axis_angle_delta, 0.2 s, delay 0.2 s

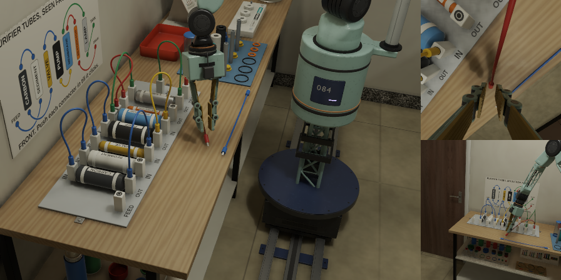R 646 -373 74, 22 15 -96, -56 83 1, 24. Base. Camera 2062 -25 1075, -79 -18 -59, -26 96 5

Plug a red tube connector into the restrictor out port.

position: 0.7 0.5 -3.2; rotation: 0.03 -0.58 0.82 1.0
base: 0.0 0.0 0.0
